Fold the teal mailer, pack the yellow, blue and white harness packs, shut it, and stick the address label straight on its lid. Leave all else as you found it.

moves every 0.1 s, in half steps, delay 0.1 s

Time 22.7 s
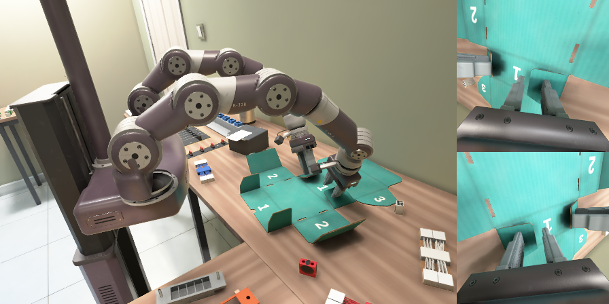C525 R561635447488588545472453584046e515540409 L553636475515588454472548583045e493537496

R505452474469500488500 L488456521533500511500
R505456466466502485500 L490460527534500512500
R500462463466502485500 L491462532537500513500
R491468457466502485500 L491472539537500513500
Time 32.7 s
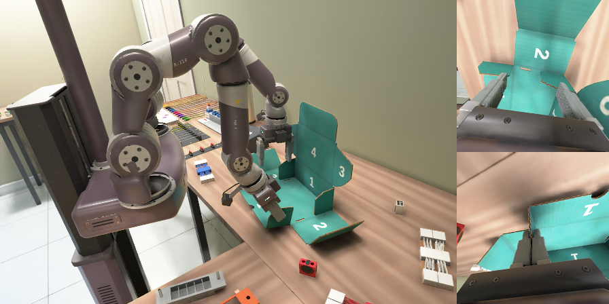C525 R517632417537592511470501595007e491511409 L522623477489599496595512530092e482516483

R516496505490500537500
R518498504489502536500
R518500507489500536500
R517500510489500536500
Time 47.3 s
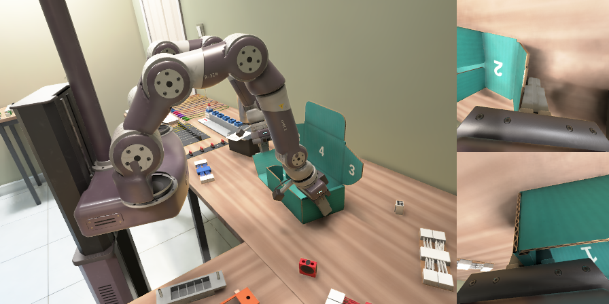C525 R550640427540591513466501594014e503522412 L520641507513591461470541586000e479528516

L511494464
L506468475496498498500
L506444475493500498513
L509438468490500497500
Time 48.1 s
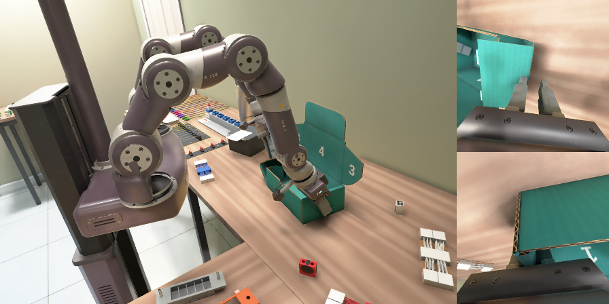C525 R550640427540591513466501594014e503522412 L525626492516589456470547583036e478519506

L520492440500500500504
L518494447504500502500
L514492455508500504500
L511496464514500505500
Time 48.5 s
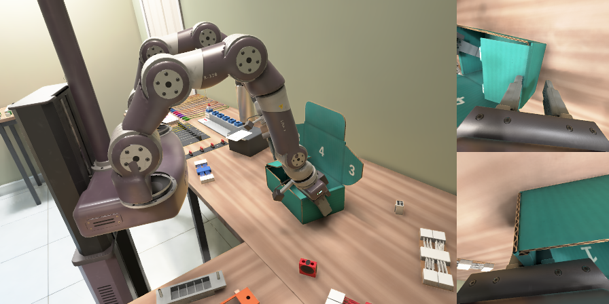C525 R550640427540591513466501594014e503522412 L529623481516589457470545584040e479517499

L509502468520502507500
L506512475528500511500
L504520482534500512500
L502526489533500511500
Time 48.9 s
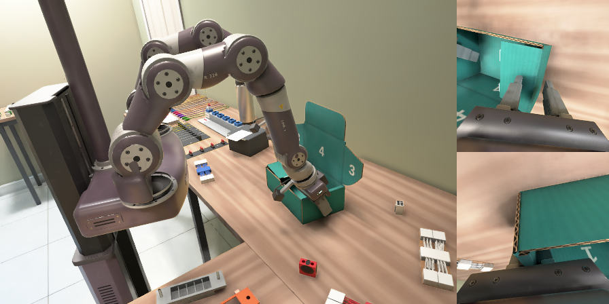C525 R550640427540591513466501594014e503522412 L531624476509596473468529590040e481515491

L499530496533500511500
L498536501530500510500
L499536506528500507494
L503532508521498494500
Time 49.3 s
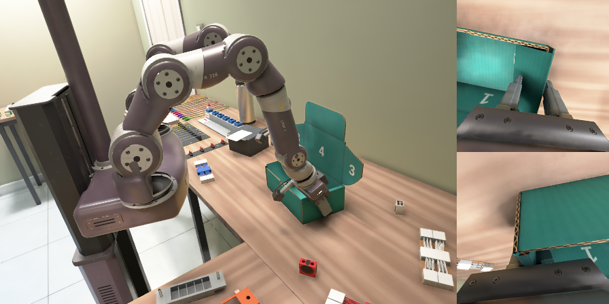C525 R550640427540591513466501594014e503522412 L531631475502600495467506594040e486518483

L508524507514498479493
L509516508513500473500
L508512511510500473490
L510510513510500473493
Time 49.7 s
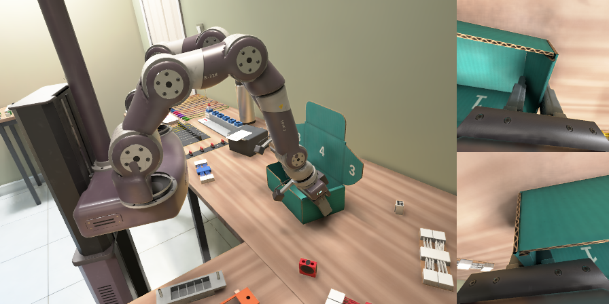C525 R550640427540591513466502594014e503522412 L533635477515599506466500594024e486521479

L511510512510500473495
L511510512510500473500
L507508512510500473500
L503506510507500482500
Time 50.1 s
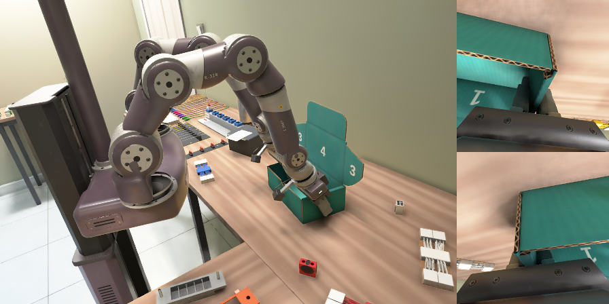C525 R551640427540591512467502594015e503522412 L535637478534593511467501594017e480524478

hold
L498504507503498500495
hold
L498510507
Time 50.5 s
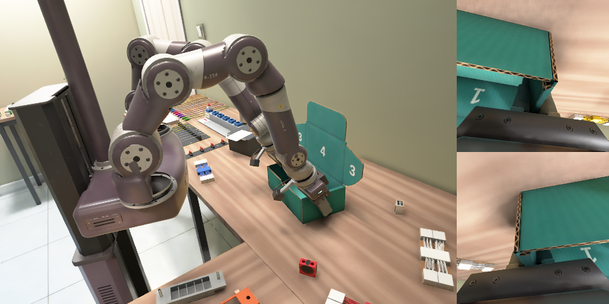C525 R550640427540591512467502594015e503522412 L536637479539591513467500594016e474528478

L498520507500500500500
L496530508
L496534508
L495534506
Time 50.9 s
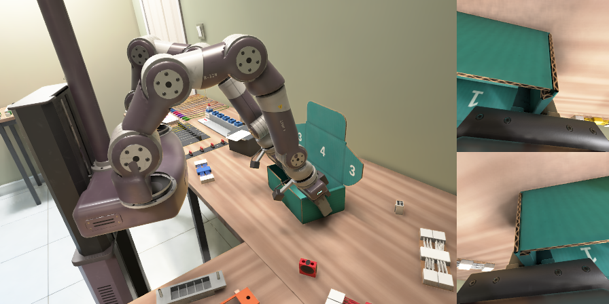C525 R550640427540591512467502594014e503522413 L536639479539591513467500595015e474530478

L495534506
L496532505502498499507
hold
L498516507503498498510
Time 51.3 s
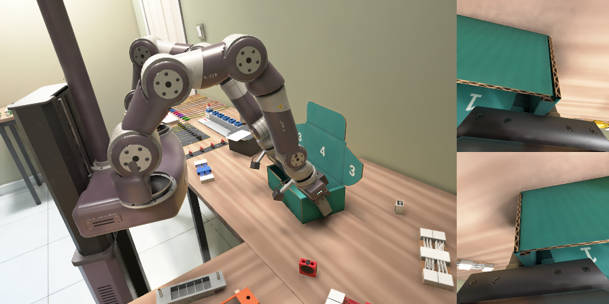C525 R550640427540591512467502594014e503522413 L536640479537592512467501595016e476530478

L498492507502498496504
L500480507
L504482505
hold
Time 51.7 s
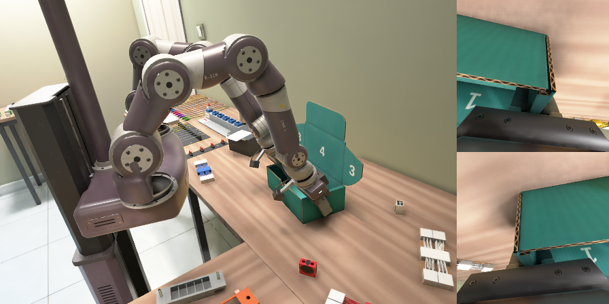C525 R550640427539591513467501594014e503522412 L535639479537592513467500594020e475529478

hold
hold
hold
hold
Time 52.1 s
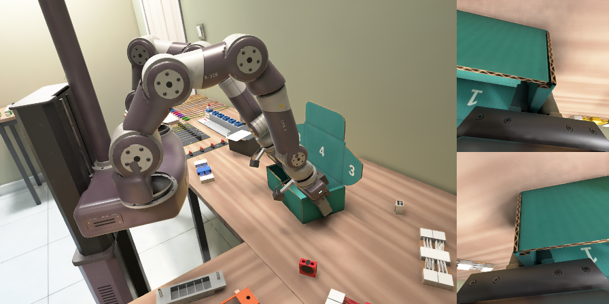C525 R550640427540591512466502594014e503522412 L535638479539591513467500594020e473529478

R492504509 L490496513500498500500
R484504522498494501500 L477496527500496500500
R476504538498492501500 L466498538500494500500
R470504547497490500500 L457498547500492500500
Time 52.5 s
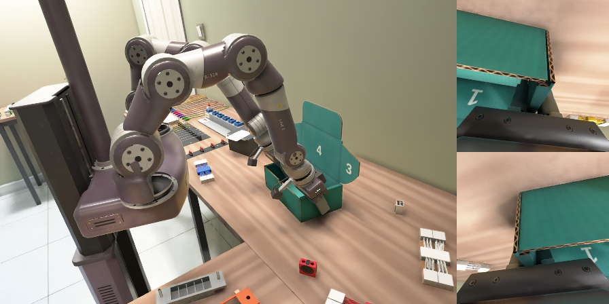C525 R549640430539591513465501594014e502522414 L533638482538591514465500594020e472528480

R468504551497490500500 L455498551500490500500
R470504547498490501500 L459498548500492500500
R476504535 L467500537500494500500
R484504522497494500521 L478498524501496502515
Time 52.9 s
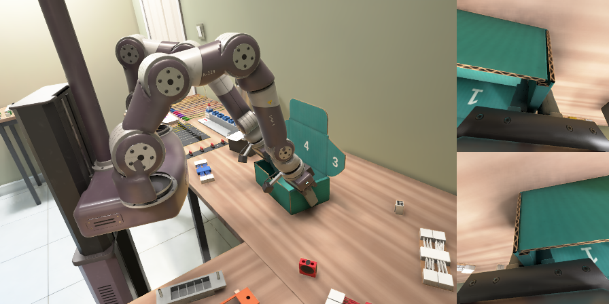C525 R543640440538591515460502592014e499522421 L524638492538591516460501592020e465528484

R492504509 L488492511
R497494502 L497480502503502500500
R497456500497492500500 L498454501512518503500
R499414498496484498500 L497428502526536508500
